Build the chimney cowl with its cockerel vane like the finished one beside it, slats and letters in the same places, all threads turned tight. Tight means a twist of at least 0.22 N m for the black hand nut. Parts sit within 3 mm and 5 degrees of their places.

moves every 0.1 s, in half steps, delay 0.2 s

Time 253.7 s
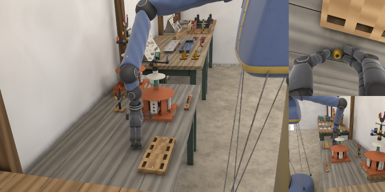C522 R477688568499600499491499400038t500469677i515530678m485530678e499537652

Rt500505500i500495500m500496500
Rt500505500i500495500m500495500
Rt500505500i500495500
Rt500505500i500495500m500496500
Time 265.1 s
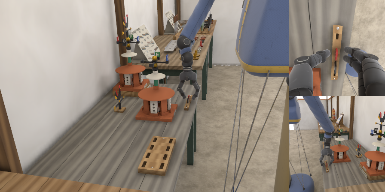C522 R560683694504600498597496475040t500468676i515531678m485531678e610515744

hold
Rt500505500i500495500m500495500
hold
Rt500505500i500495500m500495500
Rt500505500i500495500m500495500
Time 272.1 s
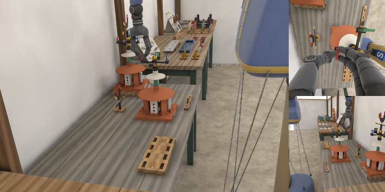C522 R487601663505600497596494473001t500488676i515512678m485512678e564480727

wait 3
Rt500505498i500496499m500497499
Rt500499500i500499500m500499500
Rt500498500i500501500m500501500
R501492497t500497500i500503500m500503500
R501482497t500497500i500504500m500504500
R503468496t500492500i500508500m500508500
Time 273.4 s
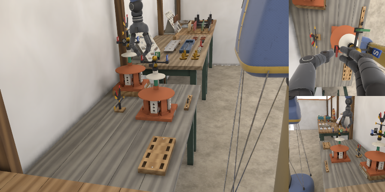C522 R488594664505600497596494473019t500478676i515520678m485520678e567476728

R537500587e568520534
R544516592e573530536
R553532583e575536535
R560546570503500501500e570540531
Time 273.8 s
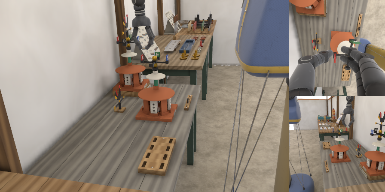C522 R492590676505600497596494473021t500477676i515521678m485521678e577477732

R566560547e567544528
R570570526e563546525
R573578509e551546519
R572580498e544544515
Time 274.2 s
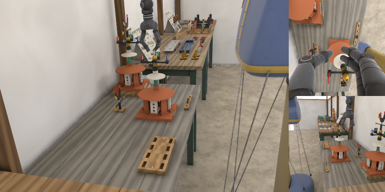C522 R504600692505600497596495473021t500477676i515521678m485521678e593485739

R570582490e544542515
R569582486500498500500e538540512
R568582482
R568582480501500502500
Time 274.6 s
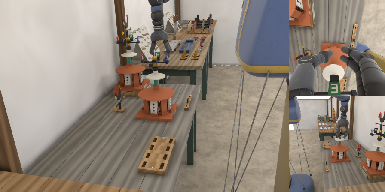C522 R520620692505600498596495473021t500477676i515521678m485521678e604495743

R568582480
R567582478
R565582477e513530502
R564584475e513528502
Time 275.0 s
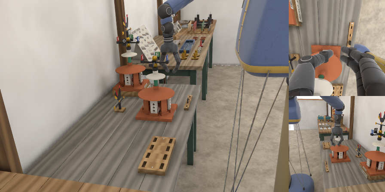C522 R533636689504600498596495474021t500477676i515521678m485521678e608501744

R562582476e511530503
R563586478e507534501
R557586479499498503500e499532498
R551588480
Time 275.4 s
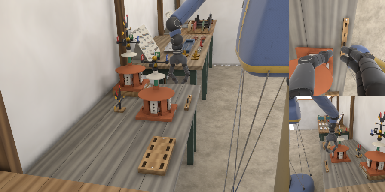C522 R546654685505600498596495474021t500477676i515521678m485521678e609507745

R534584487
R517574493
R507556496
R503538496e499528498
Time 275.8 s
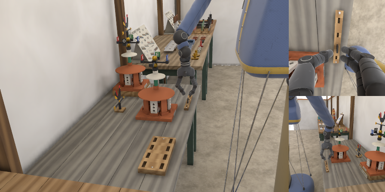C522 R555673681504600498597496474021t500477676i515521678m485521678e605515744

R502516499e511522499
R504502498e512510501
hold
hold
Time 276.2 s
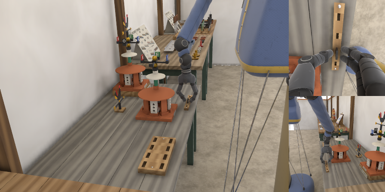C522 R556683681504600498597496474021t500477676i515521678m485521678e603520743

hold
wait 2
R499498498
hold
hold
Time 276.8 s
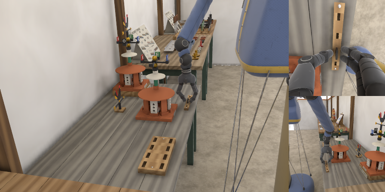C522 R556683681504600498597496474021t500477676i515521678m485521678e603520743

hold
Rt500505500i500495500m500495500
hold
Ri500495500m500495500
Rt500505500i500495500m500495500
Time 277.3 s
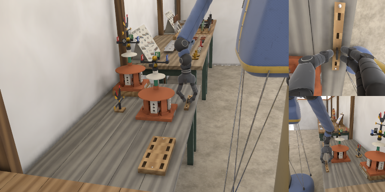C522 R556683681503600498597496474017t500480676i515519678m485519678e603520743

Ri500495500m500495500
Rt500504500i500495500m500495500
Rt500505500i500494500m500495500
Rt500500501i500494500m500495500
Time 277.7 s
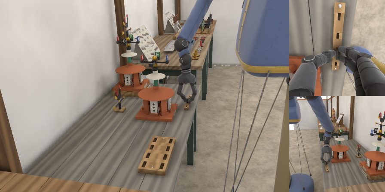C522 R556683681503600498597496474006t500485676i515513678m485513678e603520743

Rt500502499i500498499m500498499
Rt500506497i500496498m500496498
R502498499t500511495i500494496m500495497
Rm500494497
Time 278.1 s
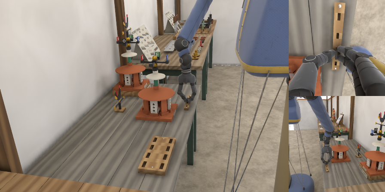C522 R556683681503600498597496474003t500485677i515511679m485511678e603520743

Rt500510496i500492497m500493497
Rm500492497
hold
hold
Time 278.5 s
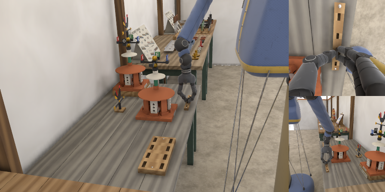C522 R556683681503600498597496474001t500487676i515511678m485511678e603520743

R501482497e520502503
R501464497500498500500
R498438496500490500500
R490416494500480500500
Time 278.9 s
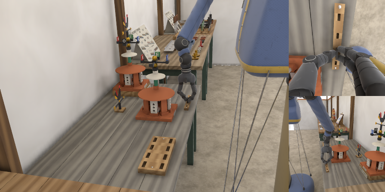C522 R556681681503600498597496474001t500487676i515511678m485511678e604520743

R482400491502470499500
R474392489502464499500
R466388486500462500500e511464503
R466388486499464498500e501460502
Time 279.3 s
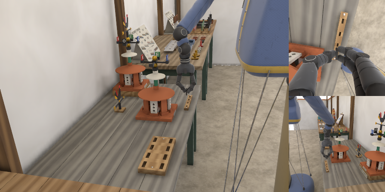C522 R553663680503600499600497491001t500487676i515511678m485511678e612515745

R463386486501464497500
R462386484502466499500
R459388483502466499500
R459390483501466497500
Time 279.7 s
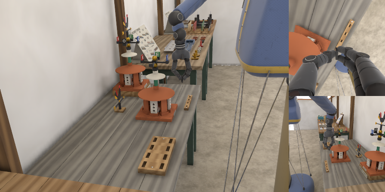C522 R545637678503600500598497520001t500487676i515511678m485511678e613506745

R455390479501466497500e469458496
R451392476500466500500e463452490
R447394472500466500500
R446398465500466500500
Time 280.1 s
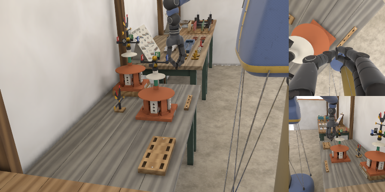C522 R536614674503600501590497543001t500487676i515511678m485511678e607497744

R443402456501464497500
R442410449501462497500e426444476
R441422436500462500500e422438469
R446434427500462500500e419420459
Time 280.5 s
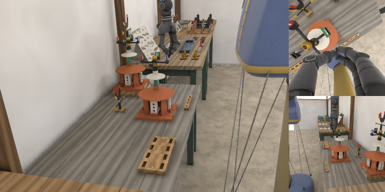C522 R526597668503600502578497562001t500487676i515511678m485511678e597490741

R447454422500462500500e416402447
R444472421500460500500e414404439
R446498427500460500500e417442446
R447520438498460501500
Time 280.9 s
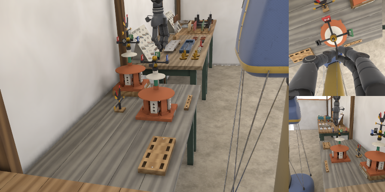C522 R513585653502600503558496582001t500487676i515511678m485511678e578472731

R456536455498464501500
R471544470498470501500
R485542485499480503500
R495534491
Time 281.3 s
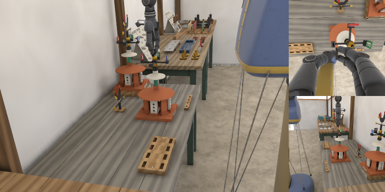C522 R503590641502600504533496594001t500487676i515511678m485511678e561464720

R503518496
R503504496500500500500
hold
R501498497
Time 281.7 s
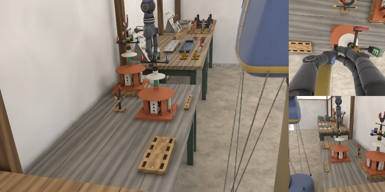C522 R501596640501600503527497596001t500487676i515511678m485511678e556468719

hold
R499502498498504501500
R496504497498506501500
R498506496498506501500
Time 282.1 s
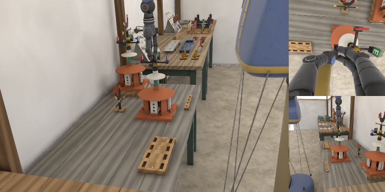C522 R501597640501600503527497596001t500487676i515511678m485511678e556469719

R500508496e502506504
R501508497
R501508497
R504508498
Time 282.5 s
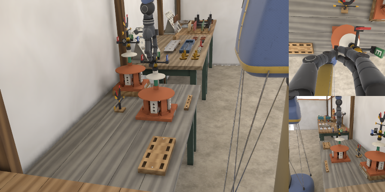C522 R501599640501600502530498595001t500487676i515511678m485511678e556470719

R504508498
R503506496
R503504496501498502500
hold
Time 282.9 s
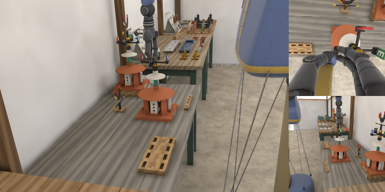C522 R501601640501600502530498595001t500487676i515511678m485511678e555471719

R503498496500498500500
hold
hold
R502500499t500505498i500496498m500496499
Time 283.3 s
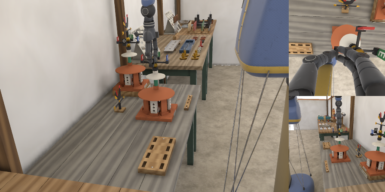C522 R501602640501600502529498596001t500487676i515511678m485511678e555471719

Rt500501500i500499500m500499500
R503498496t500499500i500501500m500501500
R503492496t500497500i500503500m500503500
R501480497t500496500i500504500m500504500
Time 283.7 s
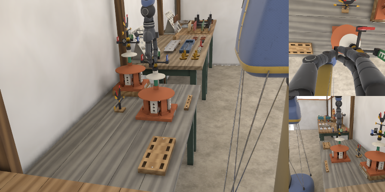C522 R501602640501600502529498596003t500486677i515511679m485512678e555472719

R501466497500502500500t500493500i500508500m500507500
R499450498500504500500t500489500i500512500m500511500
R495442498500510500500m500510500e516472501
R482456500500520500500e507478496
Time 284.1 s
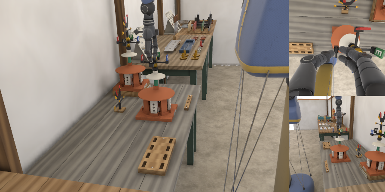C522 R501597640501600502530498595014t500480677i515517678m485517678e556470719

R466478504502530499500e495490496
R453496509502536499500
R439504514500540500500
R434514517500540500500
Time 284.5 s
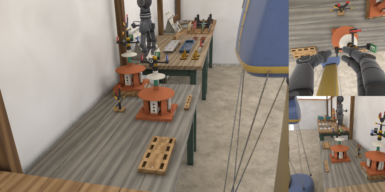C522 R496590641501600502545498589030t500473677i515525678m485526678e557465718

R432522520500538500500
R431530523503538501500e467520486
R432536525503540501500
R434544528501540502500
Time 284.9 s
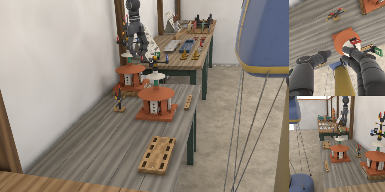C522 R481594645503600501569498573030t500473677i515525678m485526678e551469716

R438552533501538502500
R444558539501538502500
R447562541501540502500
R453566543502540504500e476550493
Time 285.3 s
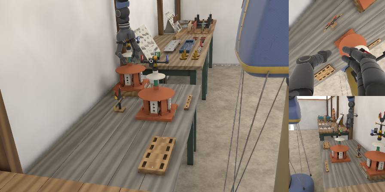C522 R467604652504600501586496550030t500473677i515525678m485526678e544475712

R454568542502538504500e478550493
R457570543501538502500e477554492
R462570543501540502500e477558490
R462570540501540502500
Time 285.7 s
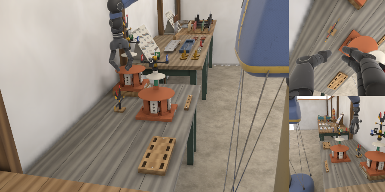C522 R456619662504600500597496524030t500473677i515525678m485526678e539485711

R468568537501538502500
R474564532501538502500
R479560525501538502500
R488558515501530502500
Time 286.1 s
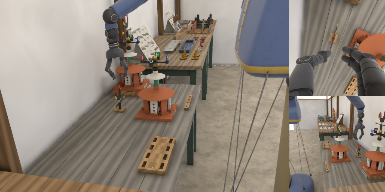C522 R448634670505600498600495495030t500473677i515525678m485526678e534496708

R495558507503520501500
R498560501502510504500
R501562497e485540488
R504552498501500502500
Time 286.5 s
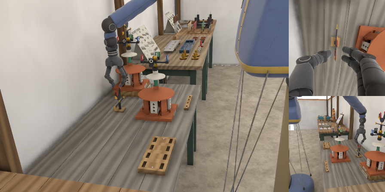C522 R445647674505600498597495475030t500473677i515525678m485526678e532506707

R501536497
R502518499
hold
hold
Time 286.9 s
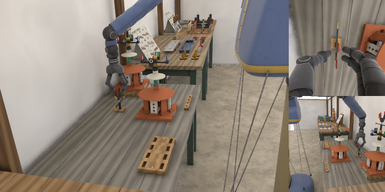C522 R445658674504600498597496475030t500473677i515525678m485526678e530512705

hold
hold
hold
R503504496
R504514498
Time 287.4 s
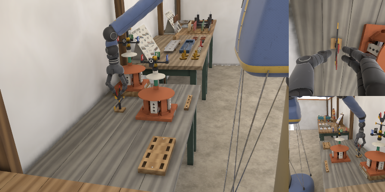C522 R445658674504600498597496475030t500473677i515525678m485526678e530513705

R504528498500502500500
R504534498
R504530498
R504520498
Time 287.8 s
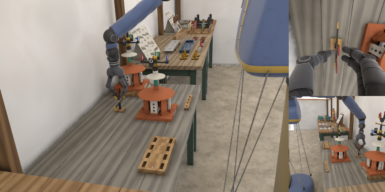C522 R445663674504600498597496474030t500473677i515525678m485526678e529515704

hold
R504500498
hold
hold
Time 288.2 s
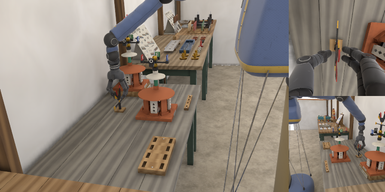C522 R446667674504600498596496474030t500473677i515525678m485526678e529519703

Rt500504500i500495500m500495500
Rt500505500i500494500m500494500
Rt500505500i500494500m500494500
Rt500505500i500494500m500494500
Rt500505500i500494500m500494500
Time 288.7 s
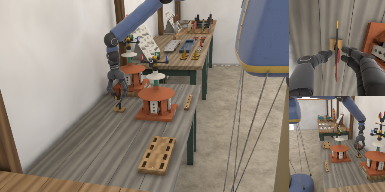C522 R446667674504600498596496474024t500476677i515522679m485522678e529519703

Rt500505500i500494500m500494500
Rt500505500i500494500m500494500
Rt500505500i500494500m500494500
Rt500505500i500494500m500494500
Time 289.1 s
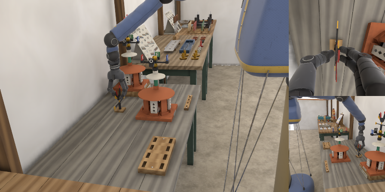C522 R446667674504600498596496474011t500482677i515515679m485515678e529519703

Rt500505500i500495499m500495499
Rt500503498i500496498
Rt500510495i500491496m500492496
Rt500517491i500486493m500487493
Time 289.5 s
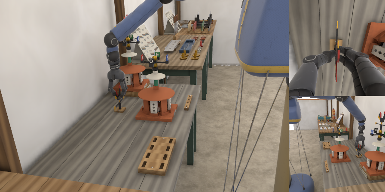C522 R446667674504600498596496474001t500486677i515510679m485510679e529519703

Rt500519491i500486493m500486493
R501496497i500486493
Rm500486494
hold
